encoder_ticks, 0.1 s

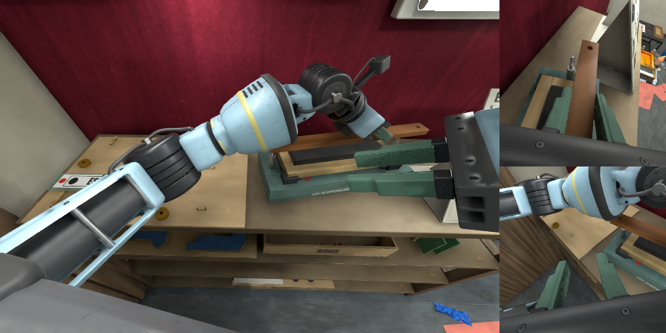R joints 121 61 -62 139 -80 54 13, 389 -89 257, 28 77 -58, 94 -34 -1, 36. L joints 107 -4 -62 68 -110 53 -7, 620 -206 167, 31 -78 -54, -93 -37 0, 29. Torso joints 347. Base. Camera 212 16 427, 67 14 -73, 20 -98 0
3423,2740,1344,3625,1141,2667,2201,36,3260,2008,1347,2819,794,2653,1971,29,347,0,0,2048

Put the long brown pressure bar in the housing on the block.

3423,2740,1344,3625,1141,2667,2200,36,3271,2000,1350,2786,810,2661,1945,19,347,0,0,2048
